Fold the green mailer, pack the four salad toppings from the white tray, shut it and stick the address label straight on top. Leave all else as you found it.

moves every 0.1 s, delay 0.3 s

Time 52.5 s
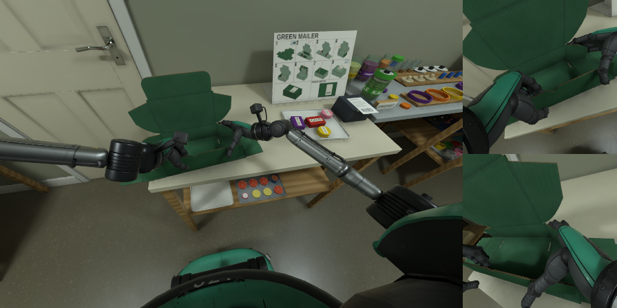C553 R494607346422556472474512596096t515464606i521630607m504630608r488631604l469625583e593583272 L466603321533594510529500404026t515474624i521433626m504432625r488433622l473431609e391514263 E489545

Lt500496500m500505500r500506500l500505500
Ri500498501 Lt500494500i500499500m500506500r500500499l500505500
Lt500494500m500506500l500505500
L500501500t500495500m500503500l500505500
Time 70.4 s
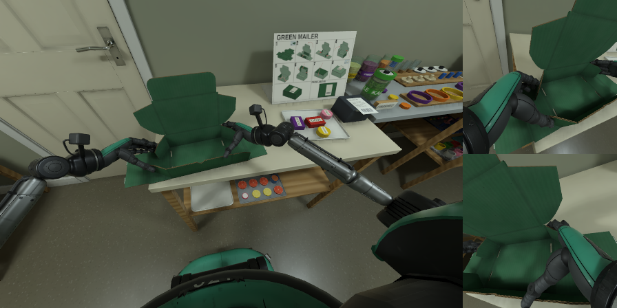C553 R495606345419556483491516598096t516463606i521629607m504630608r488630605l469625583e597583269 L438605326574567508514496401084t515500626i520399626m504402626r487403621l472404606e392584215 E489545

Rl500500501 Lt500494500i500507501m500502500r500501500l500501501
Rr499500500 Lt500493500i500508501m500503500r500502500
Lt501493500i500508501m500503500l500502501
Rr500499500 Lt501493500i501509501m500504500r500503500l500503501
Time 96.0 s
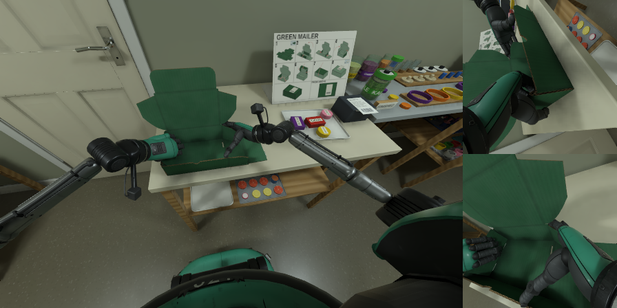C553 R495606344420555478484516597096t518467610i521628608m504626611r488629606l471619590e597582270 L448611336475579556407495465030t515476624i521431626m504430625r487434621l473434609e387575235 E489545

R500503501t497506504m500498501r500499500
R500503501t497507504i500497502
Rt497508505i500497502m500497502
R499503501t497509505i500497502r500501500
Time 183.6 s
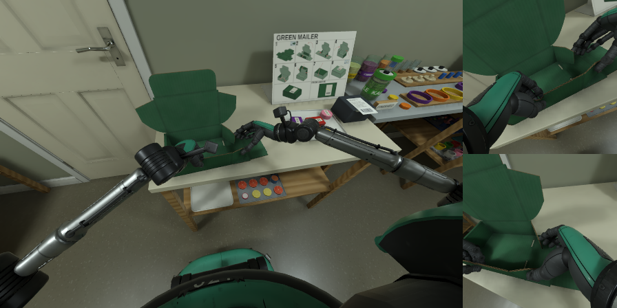C553 R513605344428567482480506598075t515504626i520597626m504591626r487591621l473592608e612563269 L478606322527596510520504402000t515459623i521446623m502448625r488448621l472449609e404588244 E489545

hold
Lm500513493
hold
Lm501511494
Lm503508496
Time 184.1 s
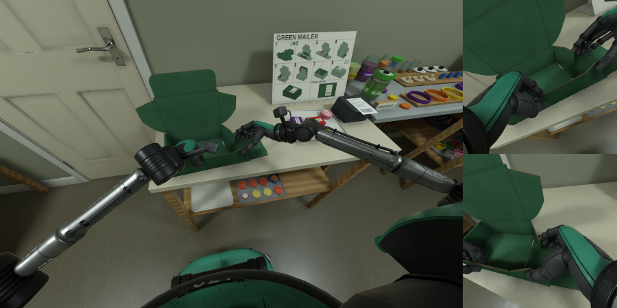C553 R513605344428567482480505598075t515504626i520597626m504590626r487591621l473592608e612563269 L478606322526596510520504402000t515459623i521446623m505448625r487448621l473449609e404588244 E489545

hold
Lm503510495
hold
hold
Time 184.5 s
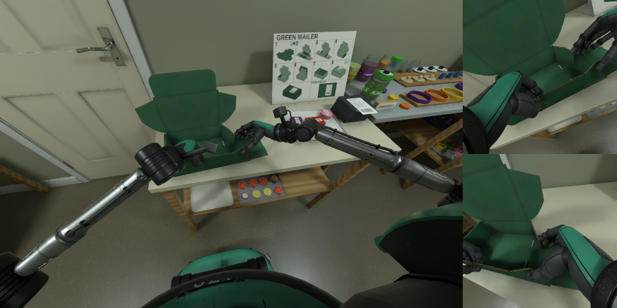C553 R513605344428567482480505598075t515504626i520596626m504590626r487591621l473592608e612563269 L478606322527596510520504402000t515459623i520447623m502448625r487448621l472449609e404588244 E489545

R497500502e498499504 Lm500513493
R493500504
R487500505 Lm501511494
R482501506t501501500 Lm503509496
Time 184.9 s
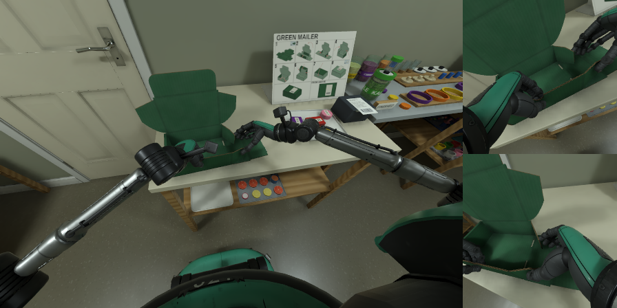C553 R513605344428567482480505598075t515504626i520596626m504590626r487591621l473592608e612563269 L477606322526596510520504402000t515459623i521446623m505447625r487448621l472449609e404588244 E489545

R478501504501500500500
R475501502 Ll500499500
R475500499t501501500 Lt500474488i500513495m503510495r501503499
R475500496t502500500i500501500
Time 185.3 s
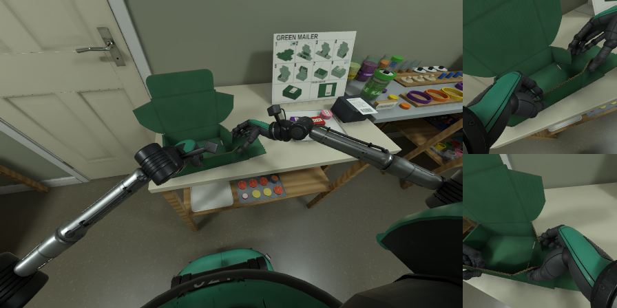C553 R508605346428567482480505598075t514503626i520595626m504590626r487591621l473592608e609566272 L477606322526596510521504402000t515459623i520446623m502448625r487449620l472450609e404588244 E489545

R476501494t504499501i500502500m500502500r500501500l500501500
R477501493t506500501i500501500m500501500r500501500l500501500 Li499512495m501512494
R483501495t504497500i500501500m500501500
R488501496501500501500t502493500i501503500m500504500r500504500l500503499
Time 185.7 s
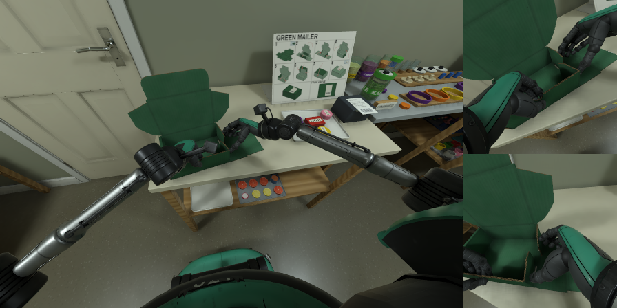C553 R500605346429568482479505598074t507504625i520595627m504590626r487591621l473592608e603570276 L477606322526596510521504402000t515458623i522445624m504448625r488449620l472449609e403588243 E489545

R493500498t502491499i501505499m500505500r500505500l500504498
Rt502491499i501505499
R504499501i501504499
R511499503t502494499
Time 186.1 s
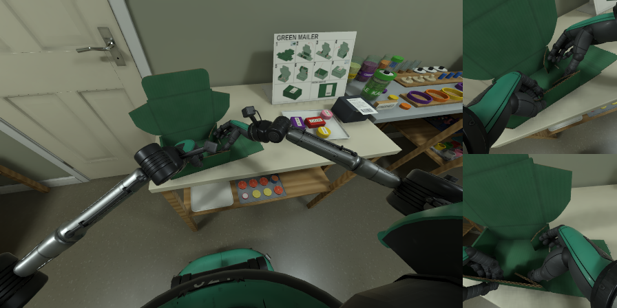C553 R492606344428567482479504598079t513502626i519598626m504594626r487594621l472594607e599574277 L477606322526596510521504402000t515459624i522446624m504448625r488450620l472449609e404588243 E489545

R521499506
R528499508t499494498
R532498508
R530498508t498495498i500498500
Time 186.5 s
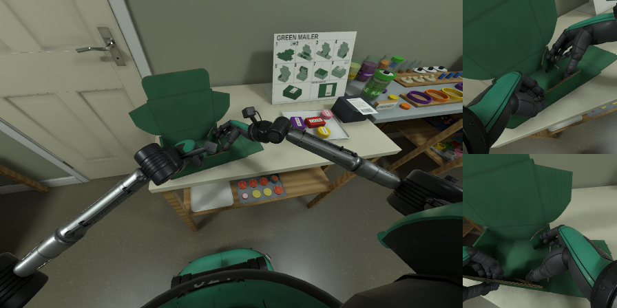C553 R495605345428567482479503598086t516499626i520602625m504596626r487596621l473593608e602572276 L477606322526596510521504402000t516459624i522446624m504448625r488450620l472449609e404588243 E489545

R523499506t498496499i500497501 Lt500473487r500501500
R514499505t499500501m500506500r500506500l499506497
R507499503t500500501i501500500r500507500l499509496
Rt501499500i500501500
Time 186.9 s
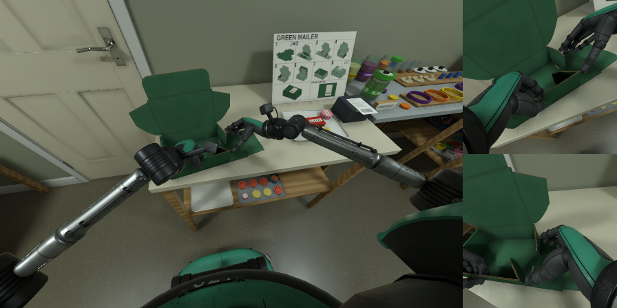C553 R507604348428567483480503598090t515494624i520601626m504596626r487596621l473593608e608567273 L477606322526596510521504402000t516459624i522446624m504448625r488450620l472449609e404588244 E489545

hold
Ri500503499
Rt500499500
hold
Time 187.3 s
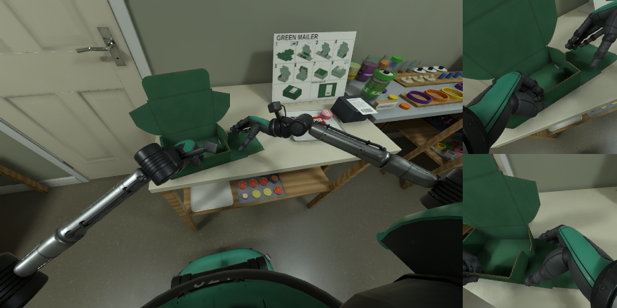C553 R510604348428567483480503598092t514493624i521599626m504602626r487603622l472600605e609566273 L477606322526596510521504402000t516459624i522446624m504448625r488449621l472449609e404588243 E489545

R499501501499499500500i500503499
R497501501t500501500i500504499r500499500l500499500
R494502502500497500500t500504500i500501499m500496500r500495500l500496502
R491503503500496500500t500505500i500499499r500495500
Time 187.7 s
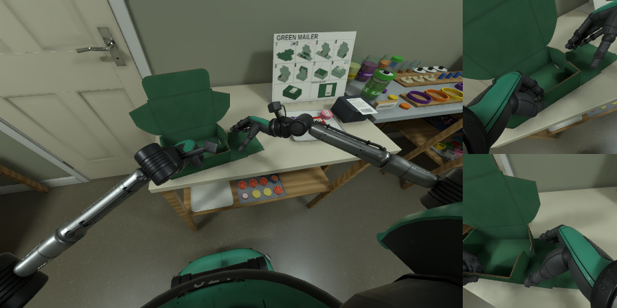C553 R510604348428567482479504598094t515492624i521599626m504602626r487603621l472602603e609566273 L477606322526596510521504402000t516459624i522446624m504448625r488449621l472449609e404588244 E489545

R488503504500496500500t500505500i500497500m500496500r500495500l500497502
R486503503499495500500t500504500i500496500m500496500r500495500l500498501
R483502501499496500500t500503500i500496500m500496500
R481502499500497499500t500499500i500499500m500499500r500501500
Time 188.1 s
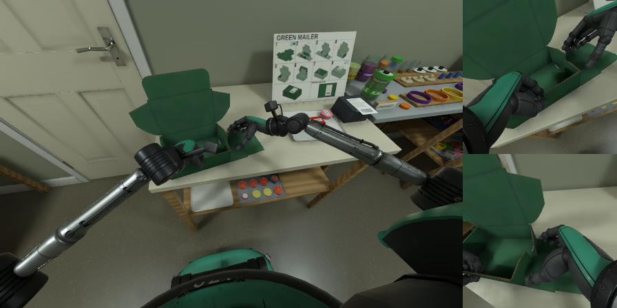C553 R507605349429567479475504597087t515496624i521598626m504599626r487598621l472599605e606567275 L477606322526596510521504402000t516459624i522446624m504448625r488449621l472449609e404588244 E489545

R480501496e491503508 Lt500474487i498512494r500502499
R481501495500499500500i501502500r500502500
R483501494t502495500i501506500m500505500r500504500l500503498
R485500494t502496500i501503500m500502500r500501500l500501499
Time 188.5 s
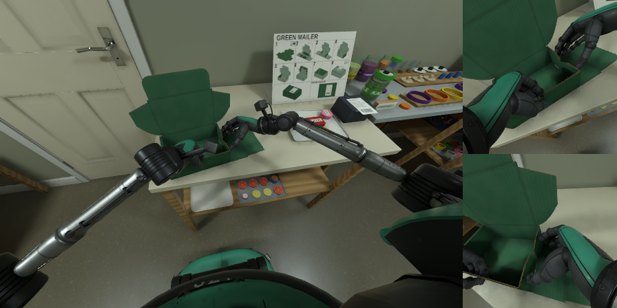C553 R500605349431567475470505595082t514498624i520595626m504596626r487596621l472597606e601571278 L477606322526596510521504402000t516459624i522446624m504448625r488449621l472449609e404588244 E489545

R487500494501500501500t502491498i501508498m500506499r500506500l500504498
R488500495t502494499m500502500r500503500
R490501497t502489497i502511497m500507500r500507500l500506497
R492500498t501491497i501508497r500505500
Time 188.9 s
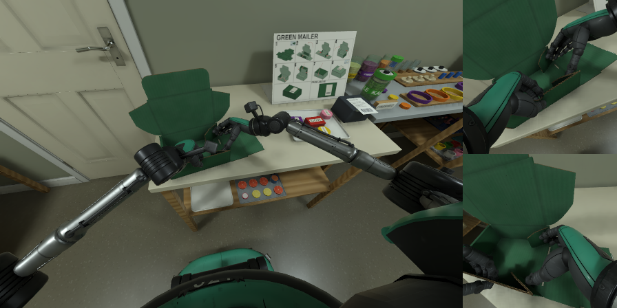C553 R492605347430567475469504595090t515494624i521600626m504599625r487600622l472599605e598572280 L477606322526596510521504402000t516459624i522446623m504448625r488450621l472449609e404588243 E489545

R494501498t501490496i501507497
R496500498500499500500i501504498m500503499
R501500500i501504499
R507500502t502500500i500498501m500500499
